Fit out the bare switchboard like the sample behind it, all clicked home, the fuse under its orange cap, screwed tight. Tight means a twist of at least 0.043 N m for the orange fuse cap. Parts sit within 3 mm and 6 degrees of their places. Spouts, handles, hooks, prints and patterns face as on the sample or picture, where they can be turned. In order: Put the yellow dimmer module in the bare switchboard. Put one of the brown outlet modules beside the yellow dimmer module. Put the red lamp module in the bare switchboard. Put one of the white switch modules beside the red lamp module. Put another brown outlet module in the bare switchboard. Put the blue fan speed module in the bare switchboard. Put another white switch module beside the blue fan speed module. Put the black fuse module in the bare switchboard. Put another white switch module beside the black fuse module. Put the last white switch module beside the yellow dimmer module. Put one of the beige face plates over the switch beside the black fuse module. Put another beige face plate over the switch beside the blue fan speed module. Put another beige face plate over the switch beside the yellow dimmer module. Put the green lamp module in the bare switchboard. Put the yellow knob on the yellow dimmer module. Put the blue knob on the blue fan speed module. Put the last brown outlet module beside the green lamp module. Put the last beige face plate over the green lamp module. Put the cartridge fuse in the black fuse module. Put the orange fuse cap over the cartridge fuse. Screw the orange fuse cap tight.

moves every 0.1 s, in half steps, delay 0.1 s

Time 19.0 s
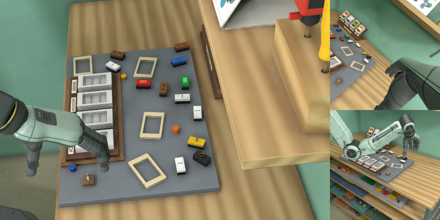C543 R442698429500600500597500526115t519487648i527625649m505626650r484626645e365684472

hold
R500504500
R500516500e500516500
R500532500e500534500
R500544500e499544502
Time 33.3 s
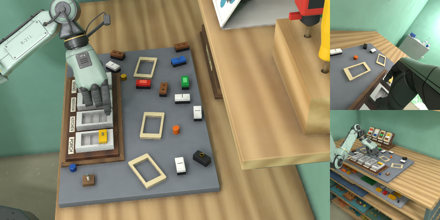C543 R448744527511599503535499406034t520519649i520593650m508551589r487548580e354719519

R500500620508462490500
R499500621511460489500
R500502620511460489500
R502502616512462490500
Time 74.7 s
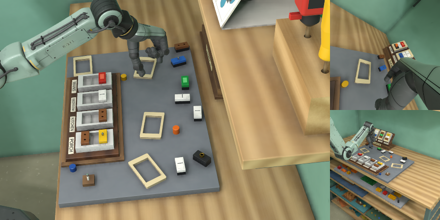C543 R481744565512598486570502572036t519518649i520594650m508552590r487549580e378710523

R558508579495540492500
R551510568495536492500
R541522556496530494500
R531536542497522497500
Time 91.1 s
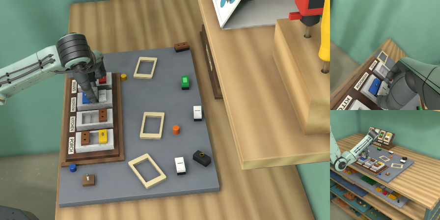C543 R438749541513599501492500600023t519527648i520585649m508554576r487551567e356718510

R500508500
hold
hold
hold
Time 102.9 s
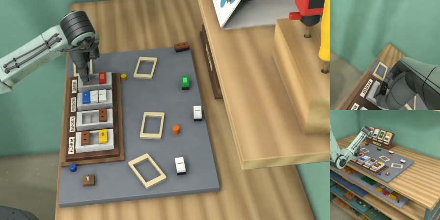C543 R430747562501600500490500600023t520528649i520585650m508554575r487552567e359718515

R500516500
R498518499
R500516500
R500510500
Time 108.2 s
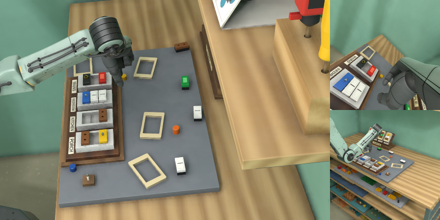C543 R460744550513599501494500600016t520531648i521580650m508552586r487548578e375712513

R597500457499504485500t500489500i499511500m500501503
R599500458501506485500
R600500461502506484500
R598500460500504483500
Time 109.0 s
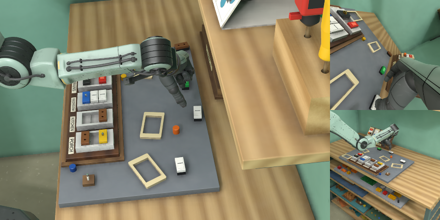C543 R503746531533594500500500600036t519518648i519593650m508552589r487548579e402695505

R537536486498502493500
R517526494
hold
hold
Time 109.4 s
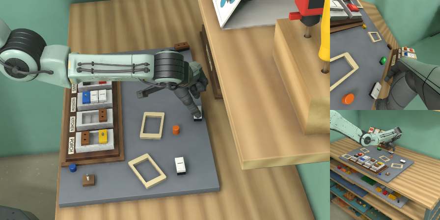C543 R511752527537593499502500600036t519518648i519593650m508552589r487548579e409688504

R499500502501500498500
hold
R500502500
R500508500
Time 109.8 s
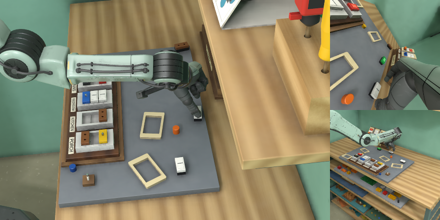C543 R511752528538593499502500600036t519518648i519593650m508552589r487548579e408688504

R500516500
R500520500
R500522500
R500520500
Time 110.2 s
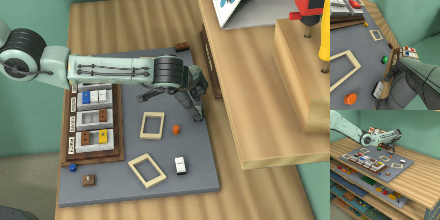C543 R511755528538593500502500600036t519518648i519593650m508552589r487548579e409688503

R500516500t500502500i500499500
R500510500t500506500i500495500
R499506502t500509500i500492500
Rt500511500i501490500
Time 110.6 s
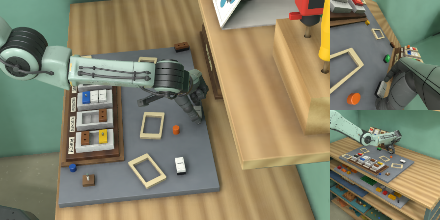C543 R511758528538593499502500600031t519521648i519591650m508552589r487548579e410687503

R500502500t500501500i500499500
Rt500503499i500496499m500500499r500500499
Rt501508498i501491498m500500496r500500496
R500500500t501511498i501489498
Rm500500496r500500496
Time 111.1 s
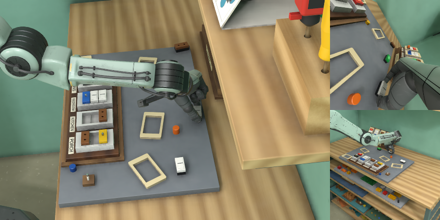C543 R511759528538593499502500600023t520527648i520586649m508552588r487548578e410686503

R500496500t500511498i501489498m500500496r500500497
R497478501m500500496r500500497
R492458504t501511498m500500496r500500497
R479448509m500500496r500501497
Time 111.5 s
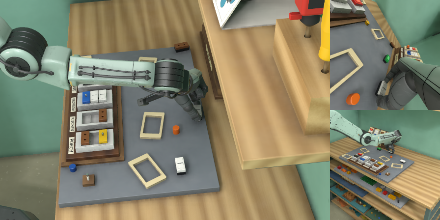C543 R511757528538593500502500600023t519527648i520585649m508553583r487548573e409687504

R467442513
R457446518500498500500m500500497r500501497
R441466527500496500500
R425486536499496502500m500501498r500501498
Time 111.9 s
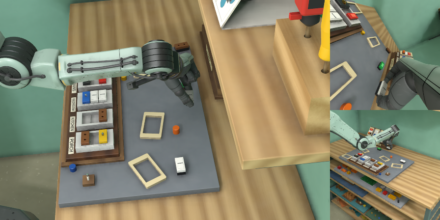C543 R504744530538592500501500600023t519527648i520585649m508553578r487549570e401695505

R412496542501496503500
R403498543502496501500m500501498r499502499
R398502545500494500500
R400502546499494502500
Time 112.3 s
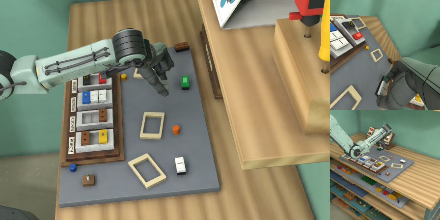C543 R485742539538592501499500600023t520527648i520585649m508554576r487551568e385707509

R400502546
R400502546501496503500
R398502545501494503500
R398502545502494501500
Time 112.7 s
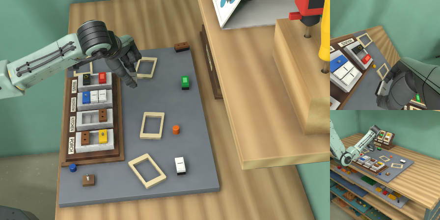C543 R463742549538592501495500600023t520527648i520585649m508554575r486552568e367715512

R402504545
R410508541499496502500
R431516532499496502500
R456524520
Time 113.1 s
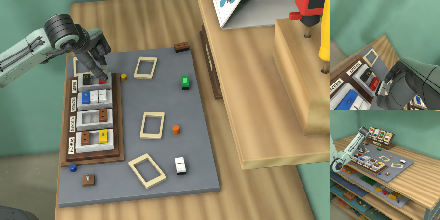C543 R442743559538592502492501600023t520527648i520585649m508554575r486552568e349720512

R479520509
R492508504502498501500
R498502499
hold
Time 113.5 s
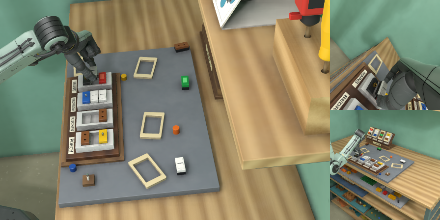C543 R435746562538592503491500600023t520527648i520585649m508554575r486552568e343721511

hold
R500502500
R502504501499500497500
R502510501500500496500
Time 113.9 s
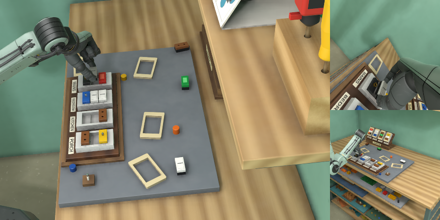C543 R436747562538592504491500600023t520527648i520585649m508554575r486552568e343721511

R500514500
R498516499
R500516500
R500512500
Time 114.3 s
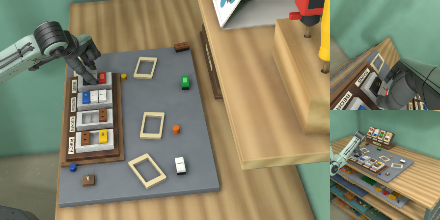C543 R436750562539592504491500600023t520527648i520585649m508554575r486552568e341721511

R500508500
R500506500
hold
hold
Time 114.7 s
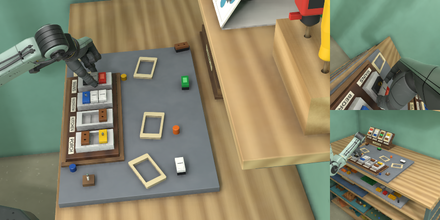C543 R436752562539592504491500600023t520527648i520585649m508554575r486552568e340721511

Rt500510499i501490499
Rt500504499i501496499
Rt500499500i500500499
Ri500501500
Rt500499500i500501500
